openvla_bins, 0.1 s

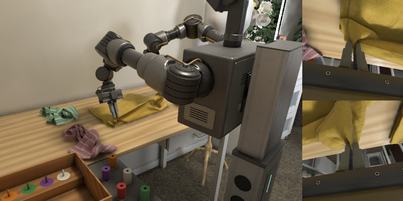R 52 -46 1383, 25 97 0, 79 -20 58, 4. L -175 72 1241, 25 97 0, 80 -21 57, 6. Base. Camera 1392, 4 -92 -39

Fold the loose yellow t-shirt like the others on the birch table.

132 130 124 130 127 130 5 128 128 128 128 128 128 17 128 128 128
